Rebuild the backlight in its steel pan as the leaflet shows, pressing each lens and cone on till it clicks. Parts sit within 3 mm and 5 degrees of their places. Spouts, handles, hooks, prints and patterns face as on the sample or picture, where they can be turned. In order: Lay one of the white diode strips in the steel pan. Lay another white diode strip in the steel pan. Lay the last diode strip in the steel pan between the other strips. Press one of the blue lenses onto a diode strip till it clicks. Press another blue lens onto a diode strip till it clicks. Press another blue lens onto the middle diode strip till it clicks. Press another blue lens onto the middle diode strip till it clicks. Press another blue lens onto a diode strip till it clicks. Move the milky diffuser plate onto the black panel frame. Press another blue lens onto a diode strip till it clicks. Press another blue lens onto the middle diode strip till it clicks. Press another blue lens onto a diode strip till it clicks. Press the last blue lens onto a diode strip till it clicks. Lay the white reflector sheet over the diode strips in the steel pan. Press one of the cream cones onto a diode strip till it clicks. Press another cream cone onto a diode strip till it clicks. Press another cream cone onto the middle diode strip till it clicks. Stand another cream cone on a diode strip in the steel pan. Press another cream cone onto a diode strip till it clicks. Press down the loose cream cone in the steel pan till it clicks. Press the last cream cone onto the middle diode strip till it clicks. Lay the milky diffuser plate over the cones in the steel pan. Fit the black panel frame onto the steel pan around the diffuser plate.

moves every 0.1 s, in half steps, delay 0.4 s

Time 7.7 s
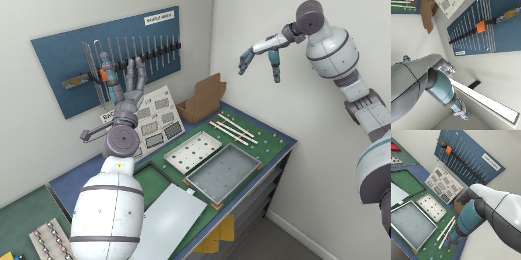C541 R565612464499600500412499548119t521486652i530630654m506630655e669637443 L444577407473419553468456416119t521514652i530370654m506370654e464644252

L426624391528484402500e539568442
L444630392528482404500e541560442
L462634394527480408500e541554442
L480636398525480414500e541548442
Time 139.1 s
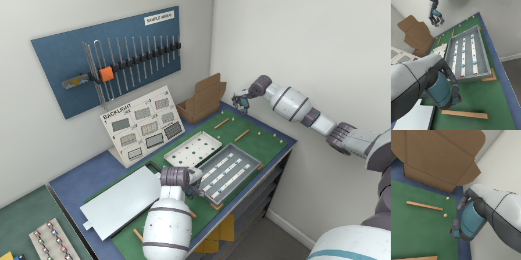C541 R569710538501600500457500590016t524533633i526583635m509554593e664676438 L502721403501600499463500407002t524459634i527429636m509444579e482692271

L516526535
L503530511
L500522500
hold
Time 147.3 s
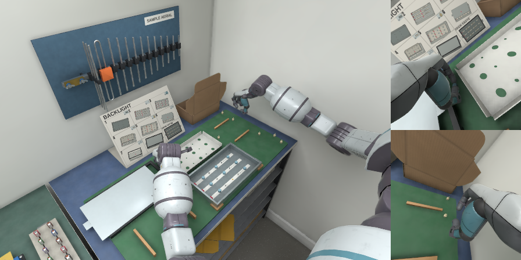C541 R569709538500600500457500590016t524533633i526583635m509554593e664676438 L463732443500600500558500418002t524458633i527427636m509445593e497695309

L524450496500508500500t500496499i500504499m500500496e485490494
L550450488500516500500t501495499i501505498m500500497
L579466482500526500500t501495498m500500497
L598488477498532500500t501494498i501506497m500500497
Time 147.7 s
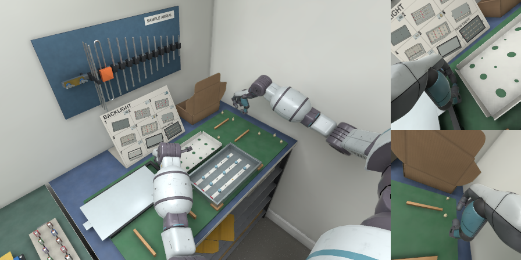C541 R569710538500600500457500590016t524533633i526583635m509554593e664676438 L463731443500600500558500418002t524459632i527428635m509446590e496694310

L607498477498536500500t501493497i501507497m500500497
L609500477499536498500
L609502475499536498500t501492497i501508496m500499497
L607500475500536498500
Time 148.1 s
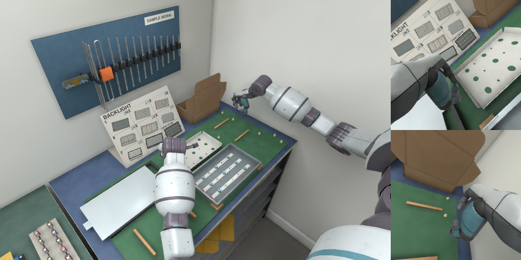C541 R569710538500600500457500590016t524533633i526583635m509554593e664676438 L473721441499600501548501412001t524458633i527428636m509446585e494694307

L609502475500536498500t502491496i502509495m500499497e504508484
L609502477499536498500
L609500477499536498500
L609502477499536498500
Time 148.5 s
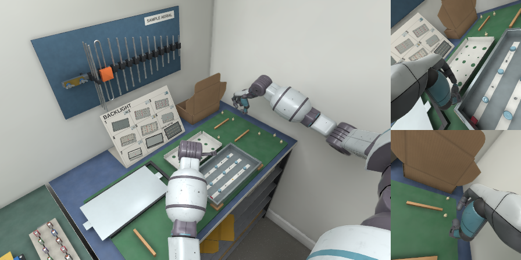C541 R569710538500600500457500590016t524533633i526583635m509554593e664676438 L497721436499600500523500403001t524458633i527428636m509445582e496698301

L607502477499534498500
L602504478499532498500
L590512479499530498500
L574518483500526498500
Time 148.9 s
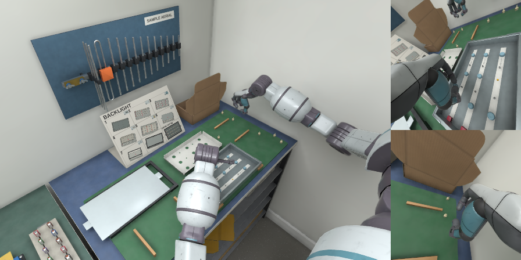C541 R569709538500600500457500590016t524533633i526583635m509554593e664676438 L520721432499600501496500400002t524458633i527429636m509444579e498700299

L544526490500514498500
L517530498
L502522500
L500508500498502500500
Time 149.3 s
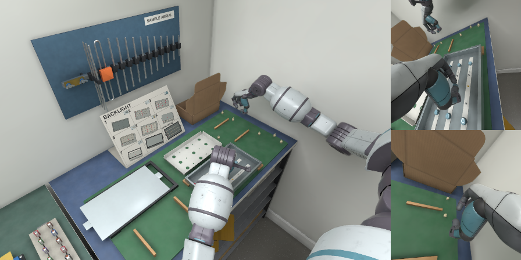C541 R569710538500600500457500590016t524533633i526583635m509554593e664676438 L542722427499600500473500404002t524458633i527429636m509444579e501702299

hold
L500500500500500500500
hold
L496508501
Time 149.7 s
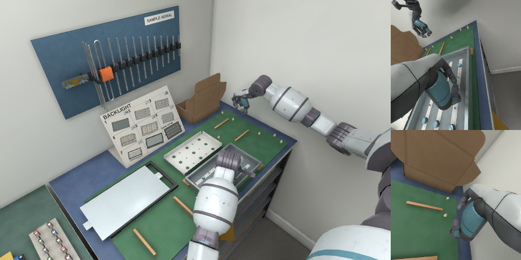C541 R569710538500600500457500590016t524533633i526583635m509554593e664676438 L547727426500600500467500406002t524458633i527429636m509444579e503703298

L491514504
L493520502
L498518501
L500512500
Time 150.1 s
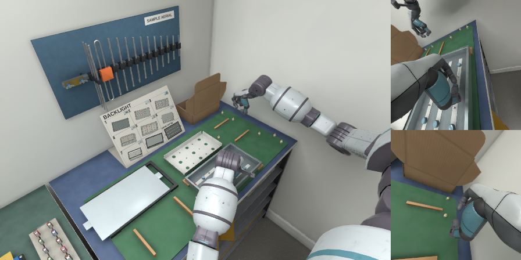C541 R569710538500600500457500590016t524533633i526583635m509554593e664676438 L547727426500600500466500406002t524458633i527429636m509444579e503703299

hold
hold
hold
L500504500t502489495i502511494
